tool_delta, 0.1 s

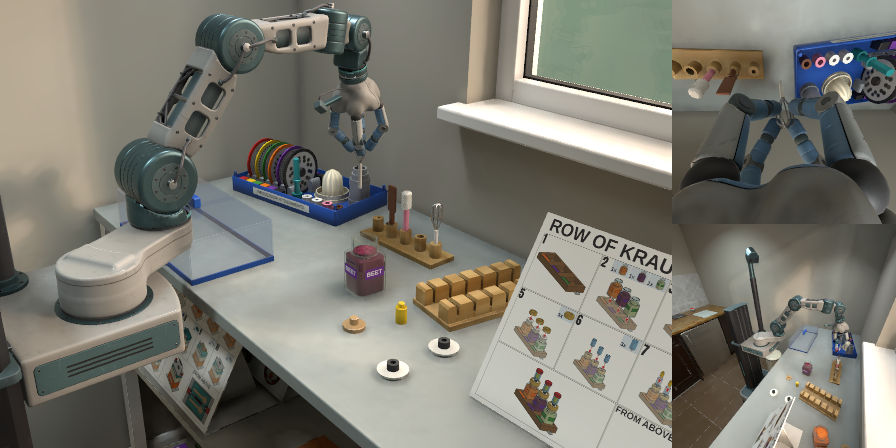R 49 499 1626, 10 97 24, 6 -24 97, 18, tips 0 -18 157, 21 0 157, 0 19 157, -18 0 157. Base. Camera 701, 0 39 92, 100 1 0

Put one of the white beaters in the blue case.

R537531503500501496485t500509496i484500492m501485493r514500493 B500500500
